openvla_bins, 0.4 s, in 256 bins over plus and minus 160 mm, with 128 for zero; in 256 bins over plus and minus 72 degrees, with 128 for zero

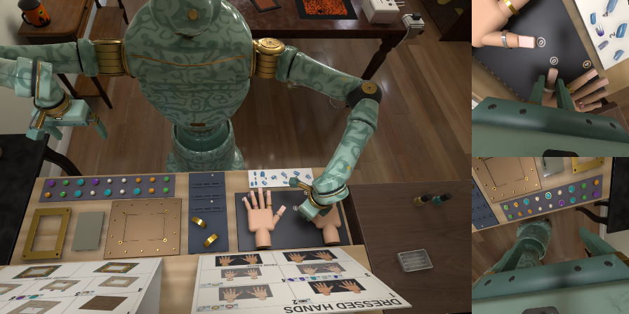R -422 -61 730, -5 47 88, -100 2 -7, 110. L 232 177 876, -6 47 88, 71 -60 37, 23. Base. Camera 1682, 5 -47 -88

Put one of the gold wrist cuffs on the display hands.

128 128 128 128 128 128 255 127 127 129 128 129 128 60 128 128 128
